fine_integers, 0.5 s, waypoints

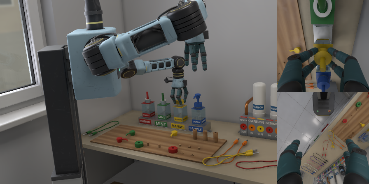R 411 -18 1257, 0 0 -100, 0 100 0, 112, tips 19 -66 131, 19 66 131, -19 66 131, -19 -66 131. L 450 559 957, 0 0 -100, 66 75 0, 22, tips 19 19 130, 19 -19 130, -19 -19 130, -19 19 130. Base. Camera 112 -1282 1482, 6 97 -24, 99 -8 -8
41102,-1783,125659,-7,-31397,23,11170,1857,-6585,13116,1857,6570,13121,-1857,6570,13121,-1857,-6569,13122,45007,55903,95667,-11105,-29349,60,2215,1897,1915,12997,1857,-1920,13016,-1857,-1939,13026,-1857,1940,13021,0,0,0

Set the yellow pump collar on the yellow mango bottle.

41113,-1759,125660,-8,-31395,29,11170,1857,-6583,13117,1857,6567,13123,-1857,6567,13123,-1857,-6567,13123,45061,55881,95618,-15093,-27500,84,812,1899,1354,12851,1957,-897,12749,-1757,-809,12736,-1757,877,12725,-8,11,3
